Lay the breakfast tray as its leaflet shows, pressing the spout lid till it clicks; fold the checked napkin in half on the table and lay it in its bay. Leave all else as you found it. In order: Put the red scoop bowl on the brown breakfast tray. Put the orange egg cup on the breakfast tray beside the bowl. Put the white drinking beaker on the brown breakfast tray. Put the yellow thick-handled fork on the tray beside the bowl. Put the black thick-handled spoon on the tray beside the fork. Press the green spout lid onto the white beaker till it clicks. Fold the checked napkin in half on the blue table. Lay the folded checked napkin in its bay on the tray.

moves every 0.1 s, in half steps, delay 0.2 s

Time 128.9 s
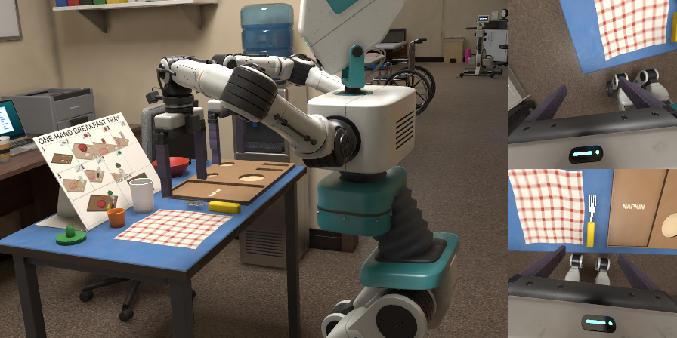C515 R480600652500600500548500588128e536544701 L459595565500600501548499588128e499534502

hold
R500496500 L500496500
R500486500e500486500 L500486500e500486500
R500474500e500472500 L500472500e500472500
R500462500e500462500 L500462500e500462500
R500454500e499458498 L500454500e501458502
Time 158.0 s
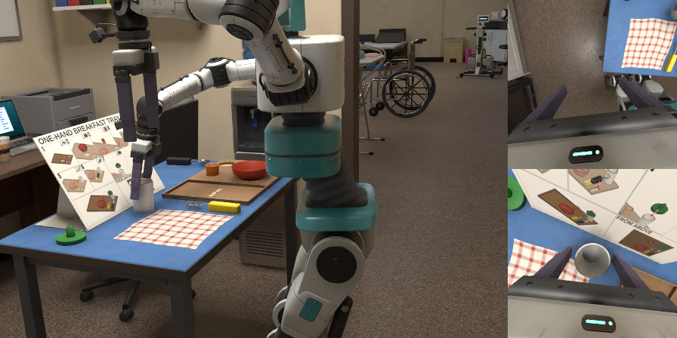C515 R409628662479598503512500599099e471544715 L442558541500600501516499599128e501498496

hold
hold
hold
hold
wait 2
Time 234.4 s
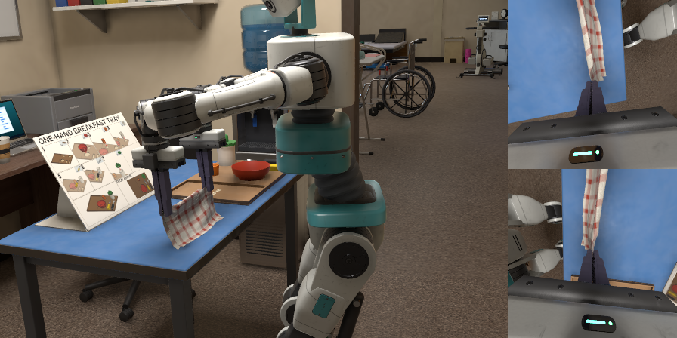C515 R464620641505600497410506542003e478560716 L441620592505600498590494457002e463545522

R520464461497524493500 L478462479495522493500
R516480461496524491500 L474480480493524494500
R513492460496524491500 L471492484492524492500
R511498459494524492500 L471496484492524492500
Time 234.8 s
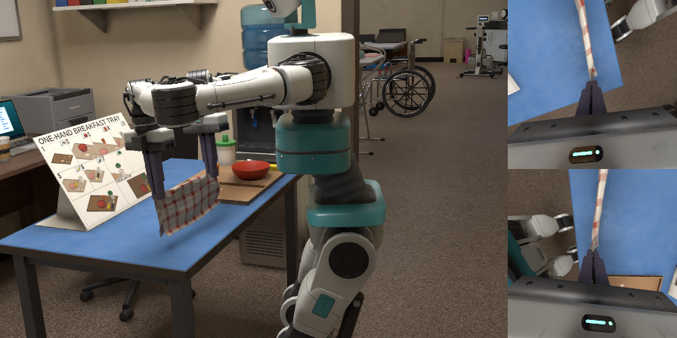C515 R469609633508599494418510556003e474557710 L438609587509599495582490444002e463540522

R510500457494524492500 L471498484493524494500
R510500457493524490500 L472498486491524495500
R509500455492522492500 L472498486491524495500
R509498455491524493500 L473498488491524495500
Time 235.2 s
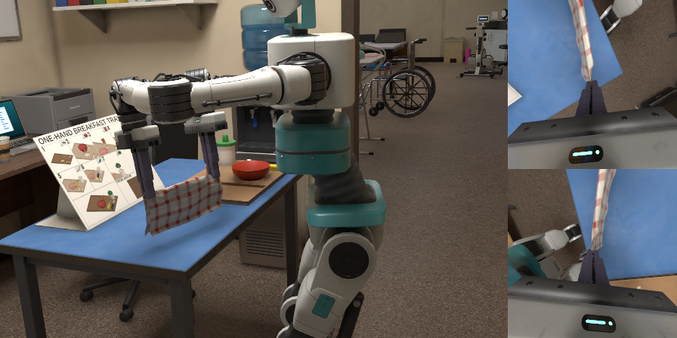C515 R470607624512598488430517569003e473559704 L432607585513598488570482431002e460539527

R508498453491524493500 L476498489491524495500
R506500454492524492500 L476498489490524496500e486486530
R506500452492524492500 L476498489490524496500e488488529
R506500452491524493500 L477498492492524497500
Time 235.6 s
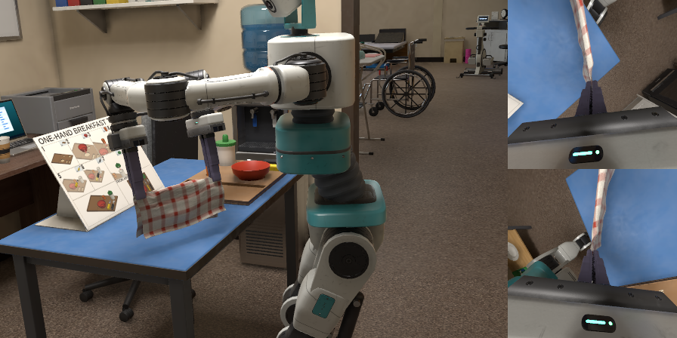C515 R472607614514597479444525579003e472562700 L427607582515597480556475421002e458538532

R505498450490524496500 L479498492490524498500
R503498451491522495500 L482498493490522498500
R503500460491518495500 L484500494492520497500
R502500469492514497500 L487500495495516498500e494488518
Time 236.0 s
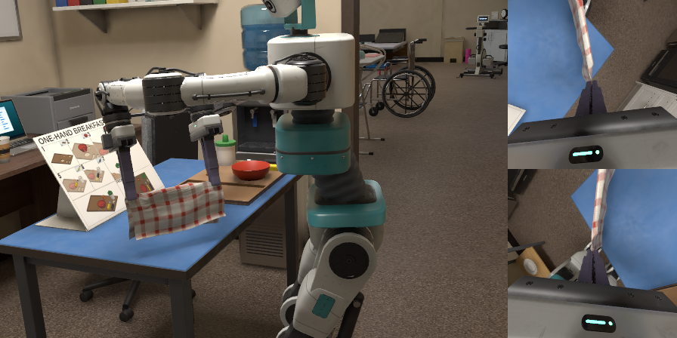C515 R472607603513594470461533586003e472565695 L422607580514594470539467414002e455537538

R503498481497508499500 Le497488508
L498498501499502503500
hold
R502502499499500498500
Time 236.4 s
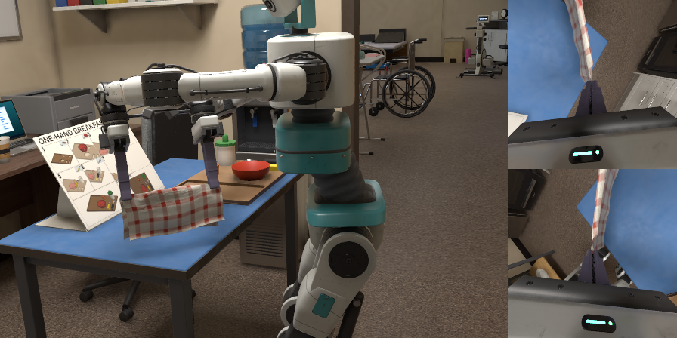C515 R472606597512593465470537588003e473566692 L420606579513593465529463412002e454535542

hold
B500500497
L497500499500500500500 B500500489
B500500477
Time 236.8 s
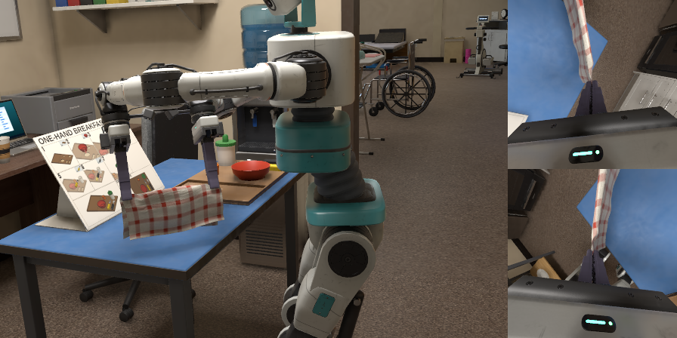C515 R472607597512593465471537588003e473566692 L420606579512593464529463412002e454535541

L499500503 B500500465
R503500503 B500500454
L499500503 B500500444
B500500436
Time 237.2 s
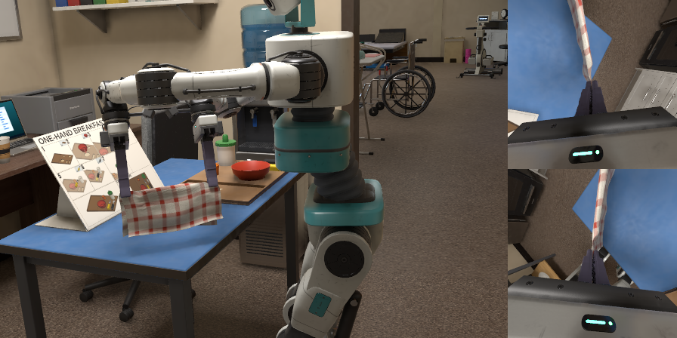C515 R471607601509593464477537590003e478566697 L417606588510593464523463410002e449535548

R503502501 B500500430
R503502501500500500500 B500500427
B500500425
B500500425
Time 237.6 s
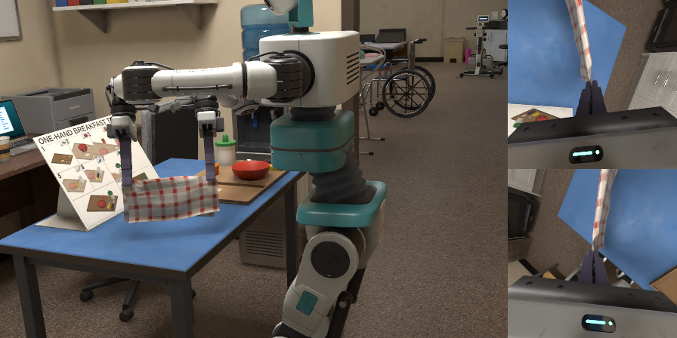C515 R469607617502593463494538593003e494566709 L413606614503593463506462407002e437535568

B500500427
B500500431
B500500438
B500500446
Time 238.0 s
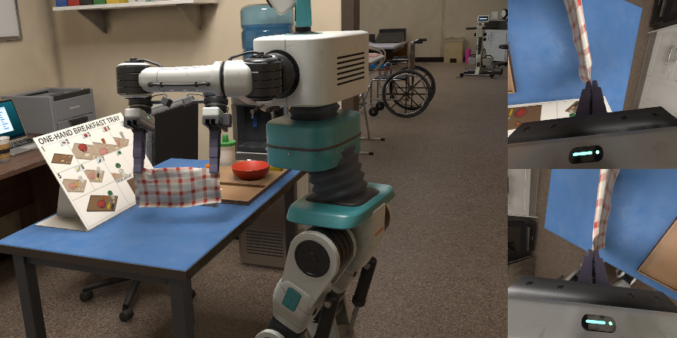C515 R470607636493593463515538591003e515566720 L415606645494593463484462409002e428535595

R501500497 B500500455
B500500466
B500500478
L499500498 B500500490
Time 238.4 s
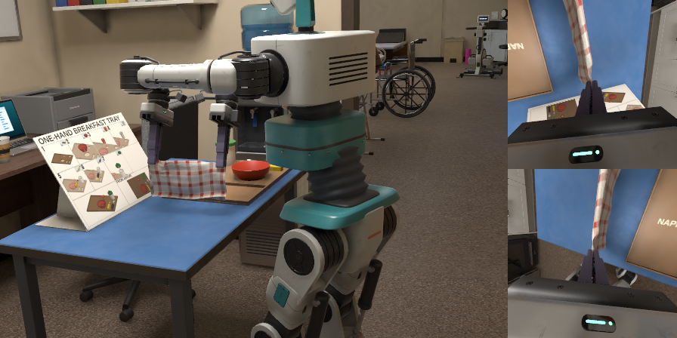C515 R474607649487593465531538587003e533566724 L421606667488593464469462413002e426535616

R500500496
hold
hold
hold
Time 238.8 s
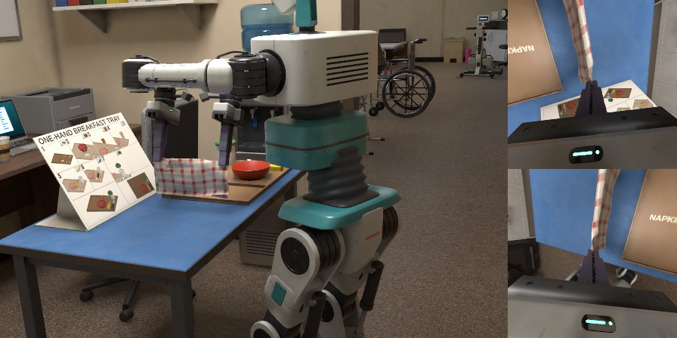C515 R475606651486593465534538586003e537566724 L423606672486593465465462414002e426535621

R500500500 L500500500
hold
hold
R505514513502500499500 L505514513502500499500
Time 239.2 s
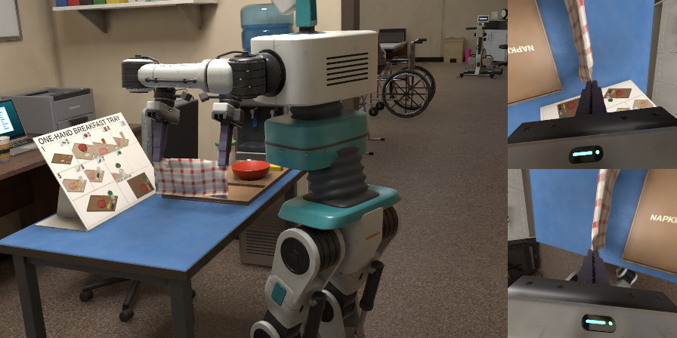C515 R475607651486593465534537586003e536566724 L423606672486593465465462414002e426535621

R512528528506500498500 L510528528506500498500
R516536539507500497500 L514536538507500497500
R517538541509500496500 L515538541509500496500
R518540542509500496500 L518540542510500498500
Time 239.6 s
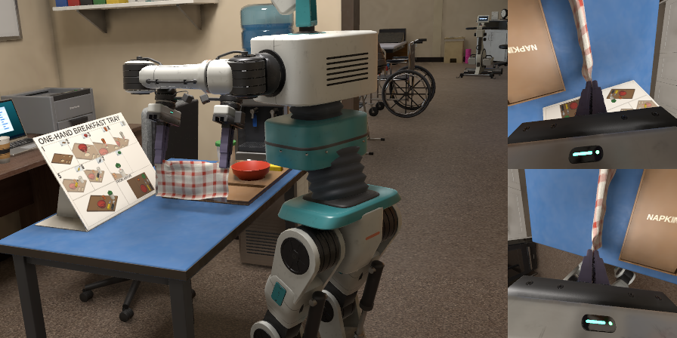C515 R476610654486593467535535587003e538567725 L424609675487593467465464413002e426537623

R519540544509498496500 L517540545510500498500
R520536546511498495500 L518536547512500497500
R520532548513500495500 L518532549514500496500
R521528550513500495500 L518530549515500494500
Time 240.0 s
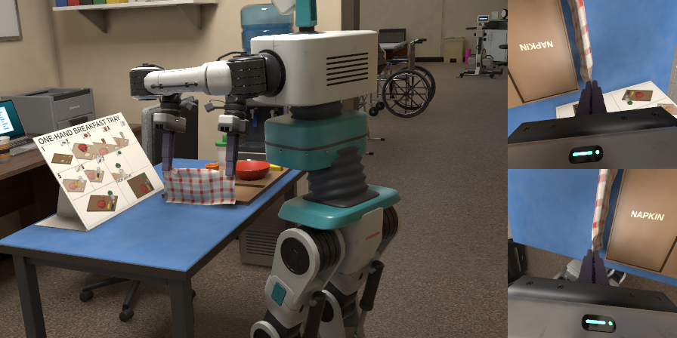C515 R479618664489596473535529589003e544569728 L428618684490596473465471411002e430542628

R520526552512500493500 L517526551515500494500
R520526552515500494500 L518526553516500496500
R520526552515500494500 L519524555516500496500
R522524552515500494500 L520526552516500496500e515510515
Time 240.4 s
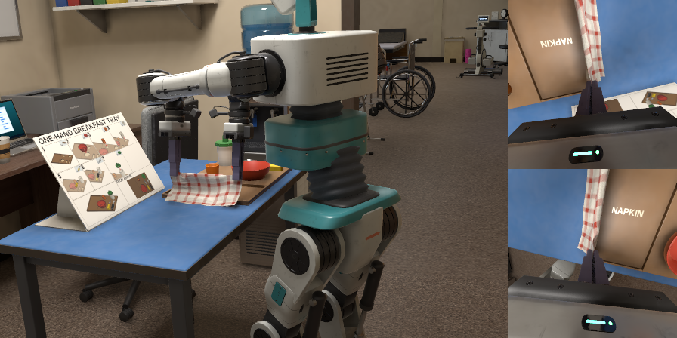C515 R484625675493598483536519591003e548568731 L433625695494598482464481409002e433546632

R522524552515500494500 L519526550516500496500
R521526550517500493500 L518526549516500496500
R518528549517500493500 L517526549517500495500
R516526543515500494500 L515526546517500495500
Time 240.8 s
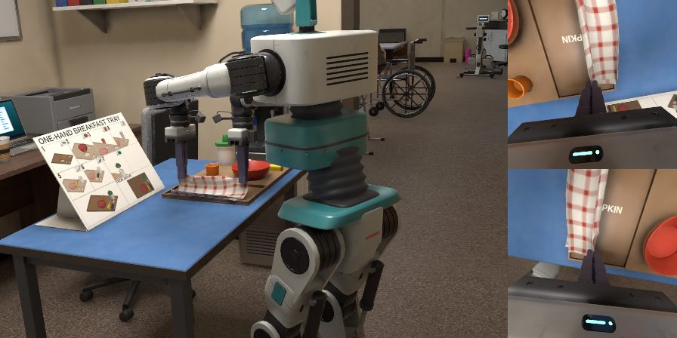C515 R488630686497600494536507593003e551567734 L437630706498600493463493407002e437549637

R516524537515500494500 L514524538516500496500
R512522529513500495500 L510522528514500496500
R509520522509500496500 L507520521509500496500
L503512512506500498500
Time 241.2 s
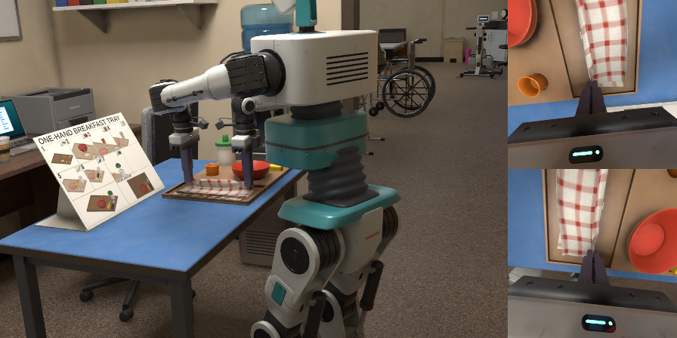C515 R492636696502600505537494593003e553567735 L441636716502600505463506407003e440554639

R503504503
hold
hold
R500502500500500500518 L500500500500500500519
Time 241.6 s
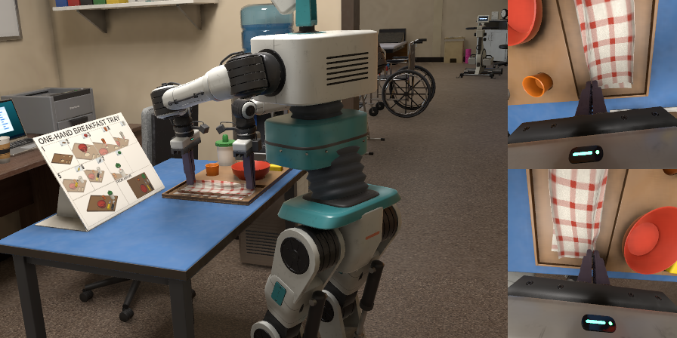C515 R493638699504599509536490593004e553567735 L442639719504599510464511407003e440556639

hold
hold
hold
hold
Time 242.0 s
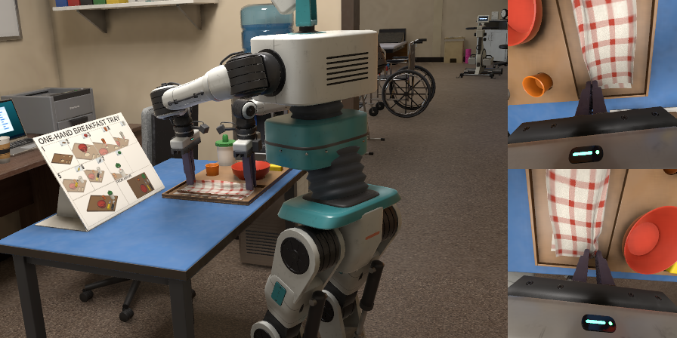C515 R494639699504599510536490593023e553568735 L442639719504599510464511407012e440556639

hold
R503494507 L503496507
R506486519 L508488518
R507474521e509478516 L509472520
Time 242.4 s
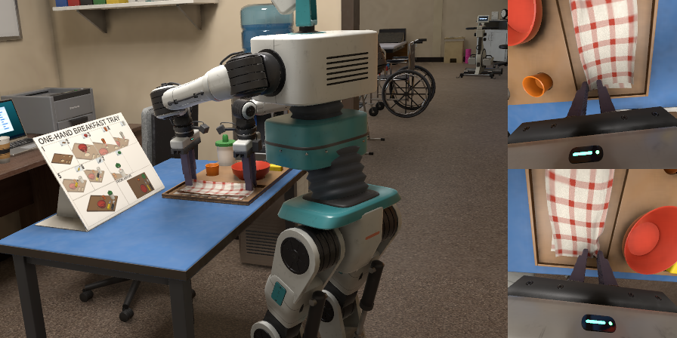C515 R494639699504599509536490593022e553568735 L442639719504599510464511407022e440556639

R504458509 L505458511
R503446497500500500507 L501446497500500500507
R503440486 L501438487498500501500e479464487
R504436479496500500521 L504434479496500502522e477458488
